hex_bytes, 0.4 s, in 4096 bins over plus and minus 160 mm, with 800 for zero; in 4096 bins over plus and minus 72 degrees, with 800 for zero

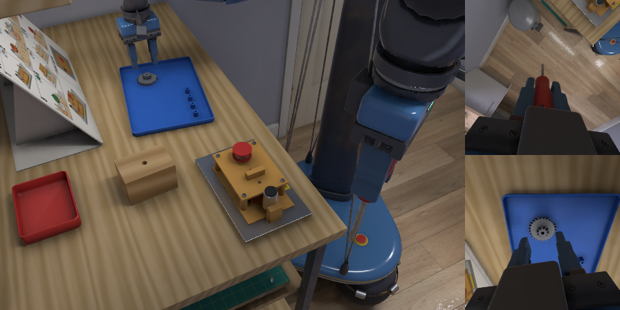R -228 657 983, 0 100 0, 89 0 45, 42. L 153 361 318, -4 100 -6, 57 7 82, 27. Base. Camera 723, 0 72 70, 100 0 0

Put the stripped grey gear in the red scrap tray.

7FA8089698008008008CE800800800800800800FF1800800800
